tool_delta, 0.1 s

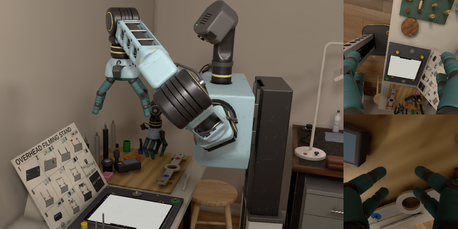R -52 747 1799, 0 100 -1, 66 1 75, 40, tips 18 -28 131, 19 28 131, -19 28 131, -19 -28 131. L -115 308 1038, 0 100 0, -100 0 7, 112, tips 19 66 131, 19 -66 131, -19 -66 131, -19 66 131. Base. Camera 820, 1 29 96, 100 -4 0

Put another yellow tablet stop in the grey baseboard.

R527571506499500492501i500500500m500500500r500500500 L500500500 B500500500
